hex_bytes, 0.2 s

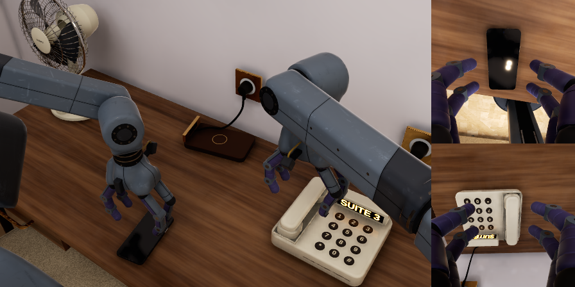R 151 681 647, 0 100 0, -81 0 59, 89, tips 22 -54 176, 22 54 176, -22 55 176, -22 -54 176. L -201 795 694, 0 100 0, 90 0 -44, 85, tips 22 52 176, 22 -52 176, -22 -52 176, -22 52 176. Camera 874, -3 65 76, 100 4 0

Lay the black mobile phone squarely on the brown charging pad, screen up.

8008008008008008006888008008008008008008008008008008008008027FF89C8008008006E7800800800800800800800800800800800800
